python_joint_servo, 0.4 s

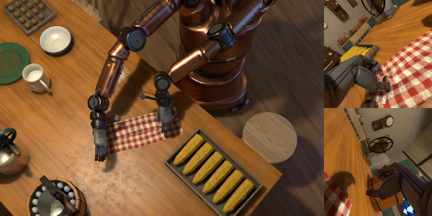R joints 48 72 24 37 -117 -26 45, 685 -559 875, 60 -21 -77, 80 25 55, 44, tips 12 11 104, 17 68 105, 3 68 105, -10 68 102. L joints -37 97 29 36 86 -61 -74, 549 -303 838, 13 -18 -98, -95 -31 -7, 45, tips 13 -11 104, 17 -68 105, 3 -68 105, -11 -68 102. Torso joints 97. Camera 1134 -296 2418, -39 0 -92, 3 100 -1
right.servo_j([0.844, 1.253, 0.420, 0.645, -2.034, -0.453, 0.788])
right.gripper.move(0.044)
right.move_thumb(0.012, 0.011, 0.104)
right.move_index(0.017, 0.068, 0.105)
right.move_middle(0.003, 0.068, 0.105)
right.move_ring(-0.010, 0.068, 0.102)
left.servo_j([-0.654, 1.689, 0.507, 0.637, 1.495, -1.061, -1.286])
left.gripper.move(0.045)
left.move_thumb(0.013, -0.011, 0.104)
left.move_index(0.017, -0.068, 0.105)
left.move_middle(0.003, -0.068, 0.105)
left.move_ring(-0.011, -0.068, 0.102)
torso.move(0.097)

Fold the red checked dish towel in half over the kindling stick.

right.servo_j([0.844, 1.253, 0.419, 0.644, -2.035, -0.453, 0.789])
right.move_thumb(0.012, 0.011, 0.105)
right.move_index(0.018, 0.067, 0.105)
left.servo_j([-0.652, 1.706, 0.507, 0.609, 1.494, -1.052, -1.299])
left.gripper.move(0.044)
left.move_middle(0.004, -0.067, 0.106)
